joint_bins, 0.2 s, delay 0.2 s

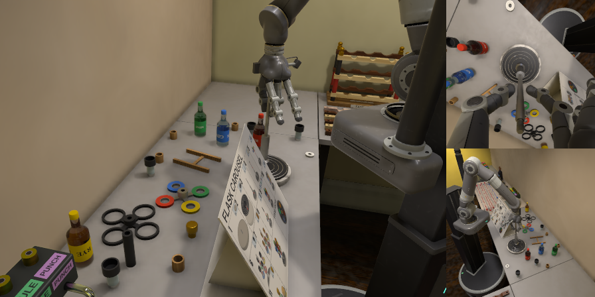R joints -21 15 6 127 -15 45 -162, 429 182 249, 0 -1 -100, -100 2 0, 21, tips 0 -23 176, 30 124 157, 0 21 178, -30 123 159. Torso joints 840. Base. Camera -480 758 660, 80 -37 -47, -40 -91 3

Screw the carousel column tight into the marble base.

128 128 128 128 128 128 128 19 128 131 128 128 128 128 128 125 128 128 128 128 128 128 128 128
